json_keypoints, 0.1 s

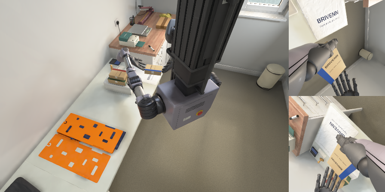R 542 -162 361, 75 66 10, 27 -16 -95, 30, tips 55 104 74, 30 143 97, 5 154 102, -20 144 98, -44 122 85. L 632 -47 361, -45 -89 11, -22 23 95, 28, tips 56 -104 75, 30 -140 101, 5 -153 102, -20 -145 97, -44 -120 88. Base. Camera -445 446 1259, 59 -25 -76, -43 -90 -4
{"right": {"points": [452.5, -241.4, 349.7, 535.4, -158.3, 384.9, 548.6, -166.3, 337.8], "thumb": [55.3, 103.7, 74.1], "index": [30.3, 143.0, 96.9], "middle": [5.0, 153.5, 101.9], "ring": [-20.1, 144.4, 97.7], "little": [-44.2, 121.8, 85.4]}, "left": {"points": [686.4, 59.5, 348.3, 626.9, -41.4, 383.6, 637.7, -52.3, 338.2], "thumb": [55.6, -103.5, 74.8], "index": [29.8, -139.7, 101.5], "middle": [5.0, -153.2, 101.8], "ring": [-20.1, -144.7, 97.1], "little": [-43.8, -120.1, 88.0]}, "base": [0.0, 0.0, 0.000]}

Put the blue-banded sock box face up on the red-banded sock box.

{"right": {"points": [455.0, -238.5, 349.0, 537.3, -156.2, 386.5, 550.8, -162.8, 341.7], "index": [30.4, 142.9, 97.4], "middle": [5.0, 149.0, 106.3], "ring": [-20.1, 140.4, 102.0], "little": [-44.1, 122.3, 84.9]}, "left": {"points": [685.2, 55.8, 347.1, 626.2, -44.4, 384.4, 635.7, -55.7, 341.1], "thumb": [55.0, -104.0, 74.8], "index": [29.6, -142.2, 98.1], "middle": [5.0, -149.3, 106.6], "ring": [-19.2, -139.3, 102.7], "little": [-44.1, -121.6, 85.6]}, "base": [3.1, 6.6, -0.001]}
